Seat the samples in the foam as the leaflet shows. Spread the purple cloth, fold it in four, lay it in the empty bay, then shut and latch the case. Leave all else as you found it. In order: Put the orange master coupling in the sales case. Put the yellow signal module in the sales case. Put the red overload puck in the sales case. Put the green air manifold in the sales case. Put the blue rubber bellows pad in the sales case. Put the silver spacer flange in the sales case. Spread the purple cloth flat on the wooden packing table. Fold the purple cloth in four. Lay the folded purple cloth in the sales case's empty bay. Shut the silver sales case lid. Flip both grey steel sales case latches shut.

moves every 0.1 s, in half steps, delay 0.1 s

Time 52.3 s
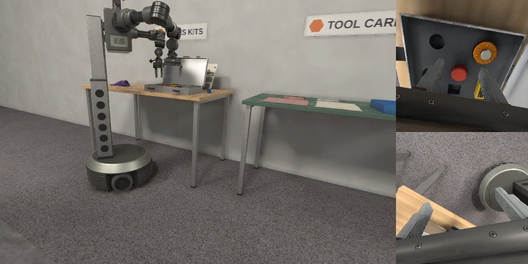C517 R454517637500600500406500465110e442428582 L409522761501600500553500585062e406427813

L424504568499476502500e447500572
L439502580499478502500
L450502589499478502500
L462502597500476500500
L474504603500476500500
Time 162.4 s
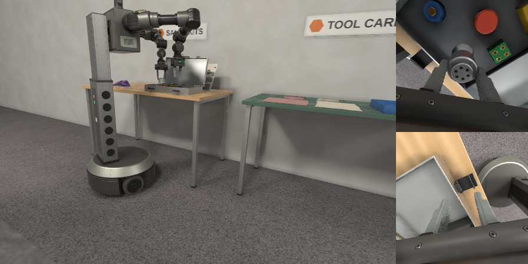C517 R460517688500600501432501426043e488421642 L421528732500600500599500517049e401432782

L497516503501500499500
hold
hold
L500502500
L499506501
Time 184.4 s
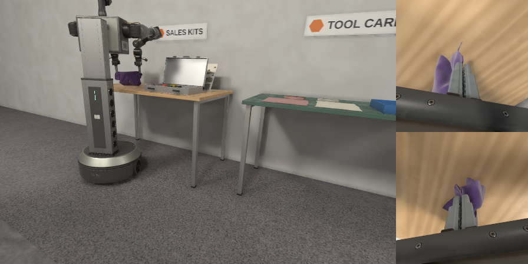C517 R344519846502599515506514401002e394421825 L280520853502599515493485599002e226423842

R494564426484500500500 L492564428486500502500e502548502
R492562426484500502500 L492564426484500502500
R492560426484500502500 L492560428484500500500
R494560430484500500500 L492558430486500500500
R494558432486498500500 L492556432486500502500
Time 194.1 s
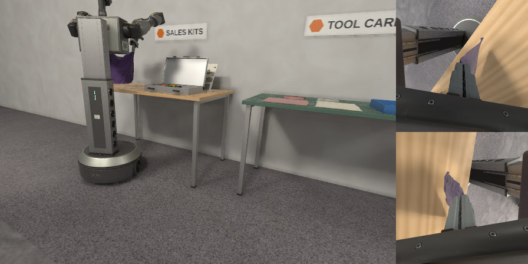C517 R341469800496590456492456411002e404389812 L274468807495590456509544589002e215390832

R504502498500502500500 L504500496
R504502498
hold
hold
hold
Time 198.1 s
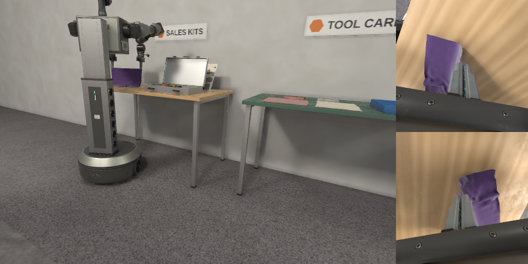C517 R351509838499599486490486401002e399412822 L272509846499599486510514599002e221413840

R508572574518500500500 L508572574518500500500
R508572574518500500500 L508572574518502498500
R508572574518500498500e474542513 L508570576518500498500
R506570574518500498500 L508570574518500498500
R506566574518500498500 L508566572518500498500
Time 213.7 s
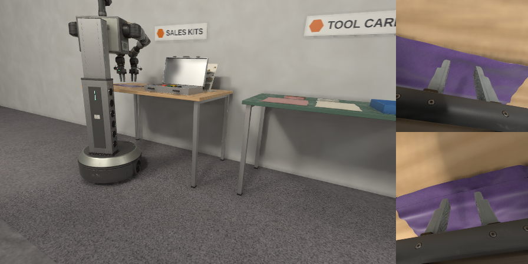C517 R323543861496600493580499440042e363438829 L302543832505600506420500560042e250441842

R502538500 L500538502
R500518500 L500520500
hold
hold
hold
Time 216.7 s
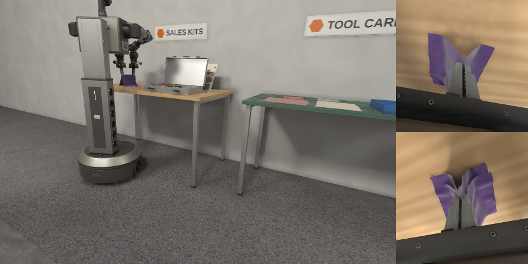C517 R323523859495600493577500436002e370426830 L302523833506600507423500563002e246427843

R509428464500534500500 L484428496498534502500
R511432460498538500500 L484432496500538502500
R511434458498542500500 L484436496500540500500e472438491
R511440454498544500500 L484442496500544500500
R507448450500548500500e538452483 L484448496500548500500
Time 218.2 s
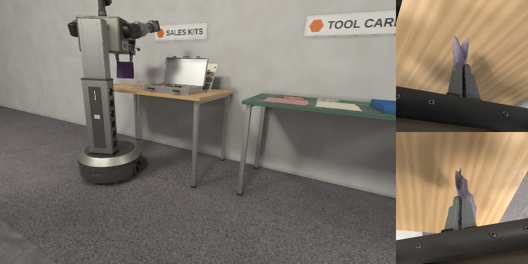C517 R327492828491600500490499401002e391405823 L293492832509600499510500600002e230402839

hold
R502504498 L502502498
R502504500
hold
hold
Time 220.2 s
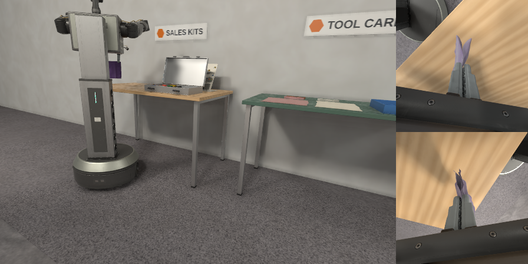C517 R300492806491600498516499401002e363405818 L266492801509600501484500599002e203402791

L499502498500498500500 B451496575
B449496577
R501502498 B447496579
B445496581
B445495583
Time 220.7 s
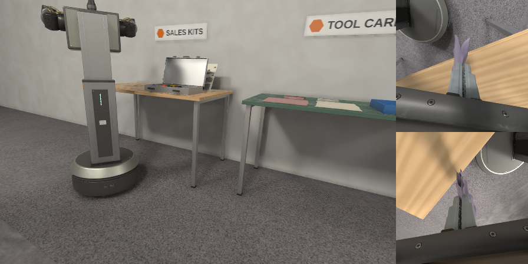C517 R277492776492600495544499410002e334405806 L246492761508600504456500590002e189402734

B445495583
B445495582
B445495581
B445495582
B447496578
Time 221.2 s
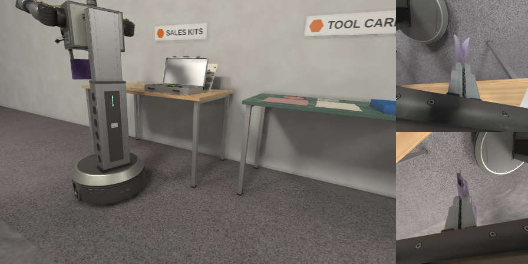C517 R263492736494600493570499428002e308405782 L238492712507600506430500571002e193402669

B449496576
B450496575
B452496572
B455496566
B459497561
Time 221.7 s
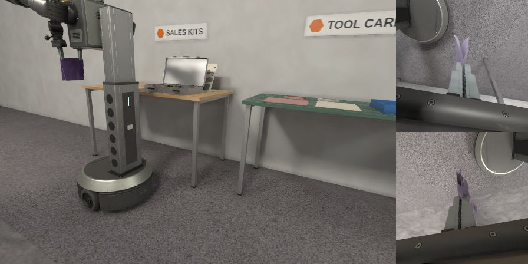C517 R263492698496600492587499451002e292405755 L246492668505600508412500548002e215402613

B463497554
R500504506 L500502506498500501500 B466497550
B470498544
B475498535
B479498529
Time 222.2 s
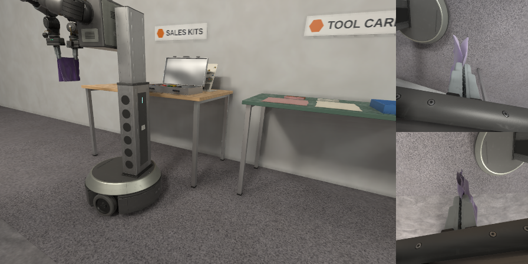C517 R269492671498600491596499471002e286405733 L259492638502600508404500529002e240402578

L498504502 B484499523
B488499516
R499502504 L499504504 B493499510
hold
L498502502
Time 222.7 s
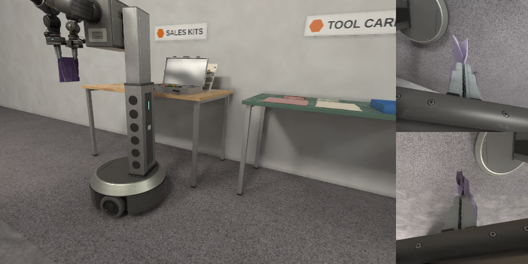C517 R274492661499600491598499479002e286405724 L266492628502600508402500521002e252402566

hold
hold
hold
hold
hold
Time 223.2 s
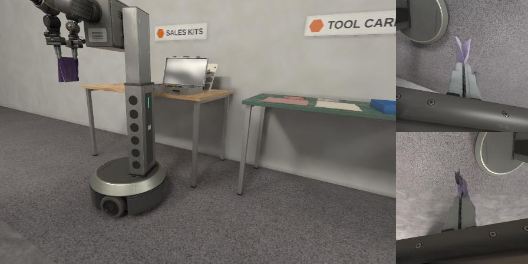C517 R274492661499600491598499479002e285405724 L266492628502600508402500521002e252402566

hold
B500500500
hold
B500500497
B499500492
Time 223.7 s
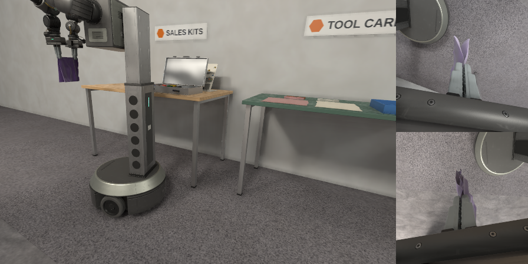C517 R274492661499600491598499479002e285405724 L266492628502600508402500521002e252402566

B498500485
B497500478
B496500472
B495500468
R502502502 B494500462
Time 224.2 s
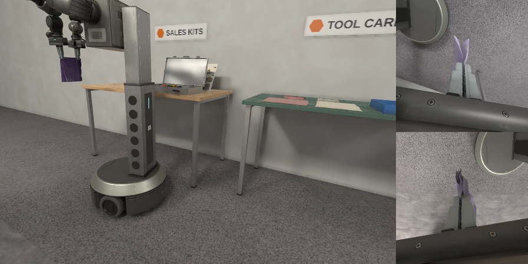C517 R277492667498600491596499473002e292405729 L268492633502600508403500526002e250402573

L500502502 B494500456
B493500451
B492500446
B491500441
B491501437
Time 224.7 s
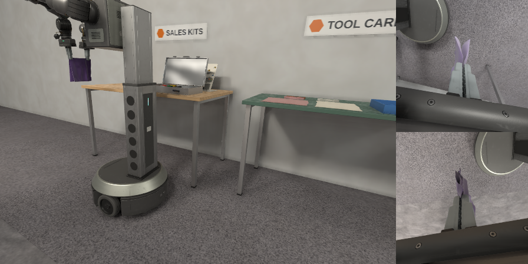C517 R289492681497600491591499458002e314405740 L274492650504600508409500542002e247402593

B490501431
B489501428
B489501425
R503500501 B488501420
R503500501500502500500 L503500501 B488501419
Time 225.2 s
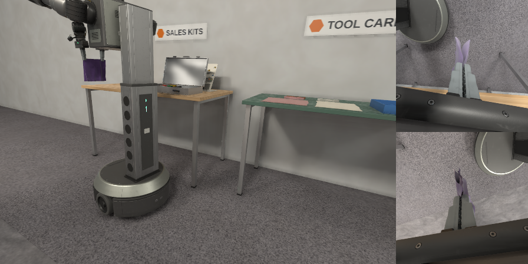C517 R311492698495600492578499437002e350405749 L289492672505600507422500563002e249402623

B488501417
B487501414
L500502500500502500500 B487501411
L501502499 B487501411
B487501410
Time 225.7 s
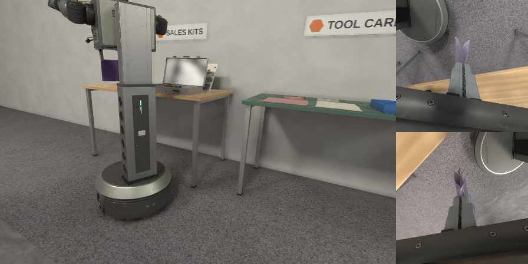C517 R343492711493600494555499416002e396405748 L314492693507600505445500583002e261402659

B487501411
B487501410
B487501411
B487501411
B487501414
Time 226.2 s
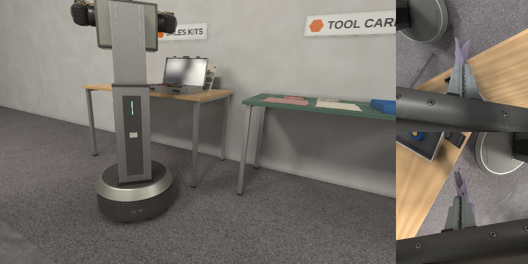C517 R380492714491600497525499403002e441405732 L346492706508600502475500597002e285402691

R500502500 B487501415
B488501416
B488501420
B489501424
B489501426
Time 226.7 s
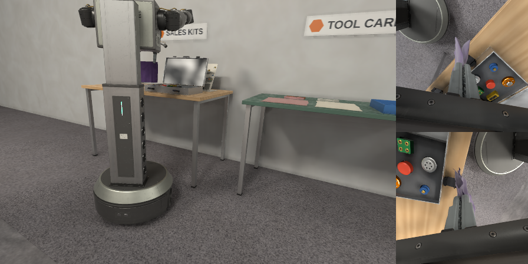C517 R413492705491600500494499400002e477405704 L379492708508600499505500600002e316402712

B490501431
B490501434
B491501439
L498502500 B492500444
R498502500 B492500449
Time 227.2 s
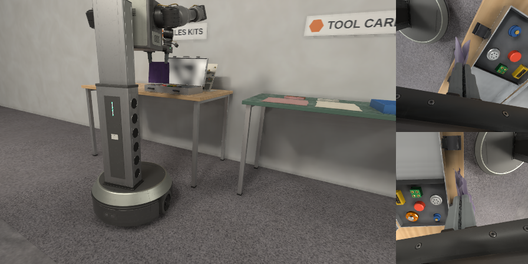C517 R438492691491600502469499405002e500405673 L405492702508600497530500595002e346402721

B493500454
B494500459
L497502499 B495500465
R498502501 B495500471
B496500477
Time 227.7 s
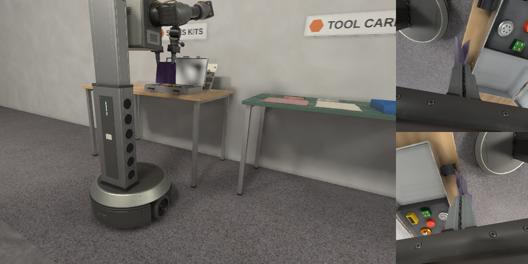C517 R452492678491600504454499411002e510405651 L421492694507600496546500589002e366402724

B497500482
R498502501 L496502502 B498500488
L498502501 B499500494
hold
hold
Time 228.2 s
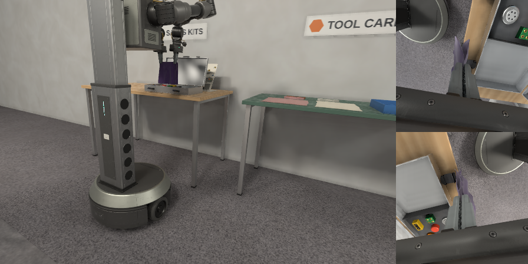C517 R456492673492600504449499414002e512405642 L426492691507600496551500586002e373402724

B500500500
hold
hold
R528502533502498499500 L527502531502498499500
R554504565504496498500 L552504561504496498500
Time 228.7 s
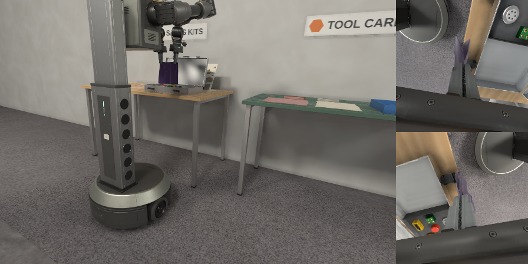C517 R456492673492600504448499414002e512405642 L427492691507600496551500586002e373402724

R568508578504496498500 L563508574504496498500
R564514575504496496500 L561514570505496497500
R552524561504496496500 L549524558504496496500
R536536547507498496500e495518509 L536538545504498496500e522522496
R522552531507498496500 L522554531505500497500
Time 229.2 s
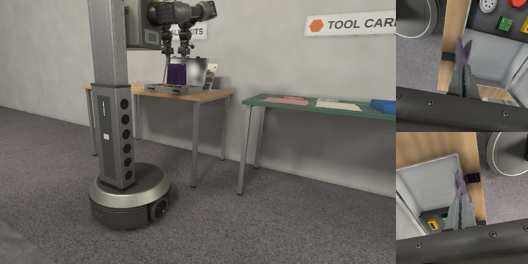C517 R471495691494600506452502412002e513408642 L441495708509600498548497588002e378406723

R513564522505500497500 L516564523507500496500
R516564528507500496500 L518564527507500496500
R520556537509500496500 L520554537507500496500
R527544549509500496500 L527544549508500494500
R531536558509500496500 L529536559510500493500
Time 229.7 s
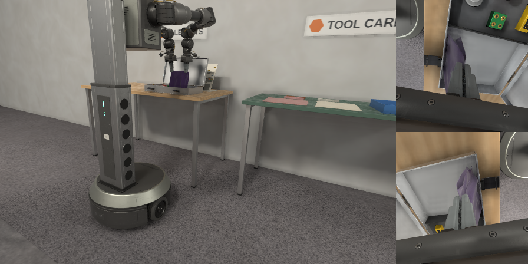C517 R477510699496599512453509412002e512418646 L447510716511599503547492588002e384416722

R531532563509500496500 L533534562509500496500
R533536562509500496500e477520520 L533536562509500496500e525522488
R533542562509500496500 L534542559509500496500
R531546558509502496500 L531544558509500496500
R527550556509502496500 L530550557507500496500
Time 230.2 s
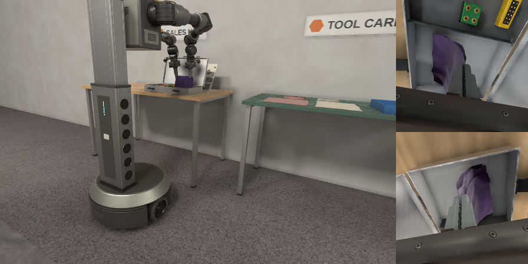C517 R486519715500598518454516413002e506425651 L455519732515598511547483587002e390424720

R527552554507500496500 L527552554507500496500
R524556548507500496500 L526556548506500495500
R521560543507500496500 L523560542506500495500
R518566536507500496500 L521566534507500496500
R515570530505500497500 L517570530507500496500
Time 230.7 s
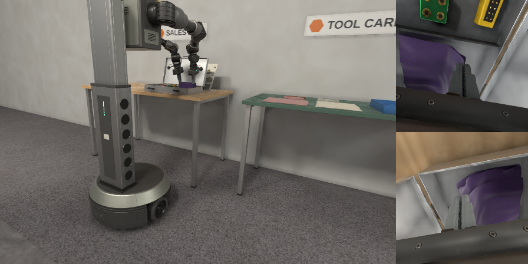C517 R493534729503597524454523414002e496439657 L462534746519597516546477586002e398438714

R511568523 L513570522
R506560517 L508562516
R503538510 L505538506
R499514503502500499500
hold
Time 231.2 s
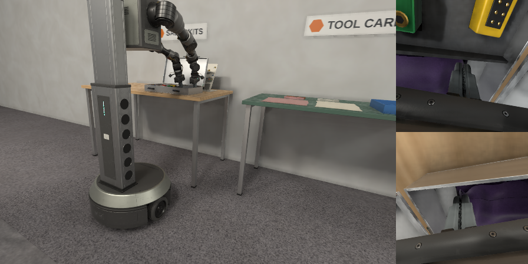C517 R495549734504597526454525415002e480456660 L465549751520596518546474585002e406456702

hold
hold
hold
R501502502 L499502503
R501502502
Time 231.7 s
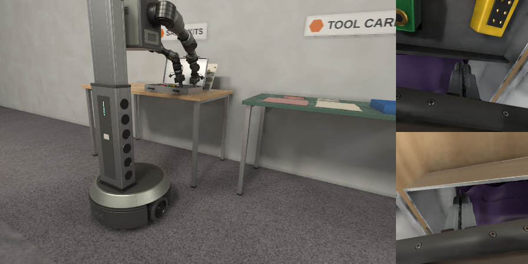C517 R495549734504596527454526415002e481456659 L465549751520596519546474585002e406456702

hold
hold
R499502503500500500522 L500504500500500500522
hold
R500504500 L500502500
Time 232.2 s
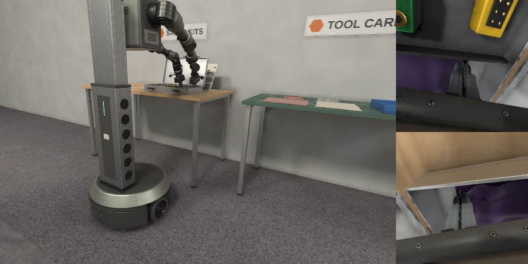C517 R495549735504596527454525415002e480456660 L465549751520596518546474585009e406456702

hold
R500502500
hold
R500484500 L500486500
R500454500 L500454500
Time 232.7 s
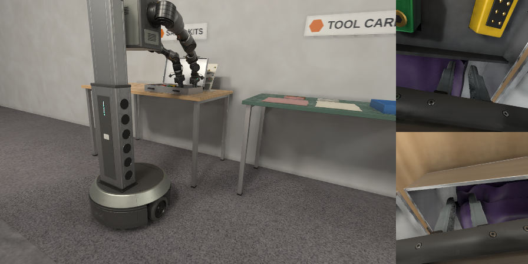C517 R495549735504596526454525415024e480456660 L465549751520596518546474585024e406456702

R498428496499500498518 L496428497499500503518
R492420484496500500500 L493418486496500504500
R488420470490500503500e542418495 L483420470493500508500
R481422456482500504500 L474420457488500512500
R475422445478500504500 L468422449486500516500
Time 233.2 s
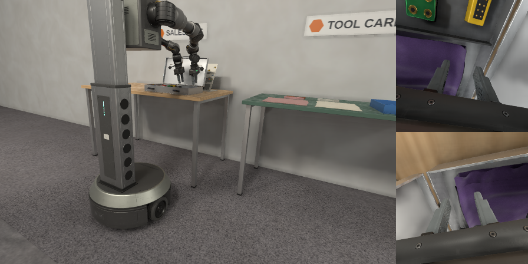C517 R494529731504597522454522414042e492439658 L463529747516597516546478586042e400439712

R473422442478502504500 L466424445484500517500
R475422441478502504500 L466424445484500517500
R475422441478502504500 L468422444482498518500
R480440454481502503500 L473438455485498514500
R489472477487500502500 L486470476
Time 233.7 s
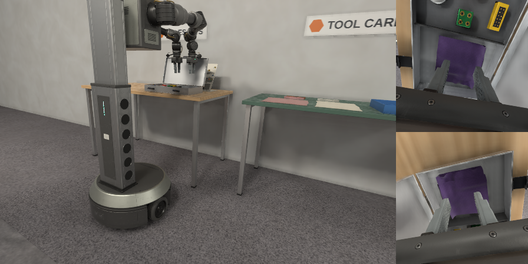C517 R487508716501600504453504412042e497421656 L455508734502600502548497588042e397422715

hold
R498504501498500501500
R500504500
hold
hold
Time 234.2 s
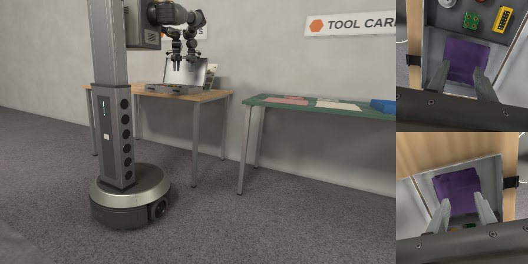C517 R486506714501600500453501412042e496418656 L454506732500600500548500588042e397419714

hold
R499502498 L499502498
hold
hold
hold
